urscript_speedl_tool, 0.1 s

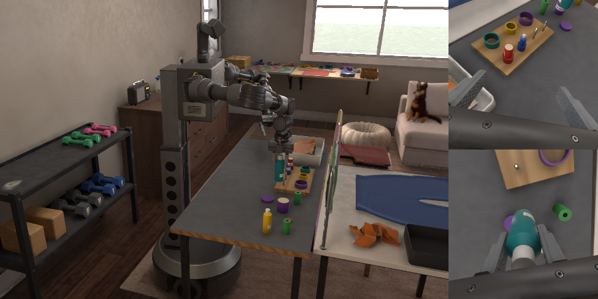R 267 732 1675, 0 100 0, 95 0 -32, 43. L 291 727 2102, 19 63 -75, -97 0 -24, 107. Base. Camera 906, 0 36 93, 100 -1 0

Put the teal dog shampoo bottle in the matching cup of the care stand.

speedl(in_tool([0.176, 0.084, -0.015, 0.00, 0.00, 0.00]), a=5) # right
rq_move(170) # right
speedl(in_tool([0.000, 0.000, 0.000, 0.00, 0.00, 0.00]), a=5) # left
rq_move(6) # left
set_base([0.000, 0.000, 0.00])
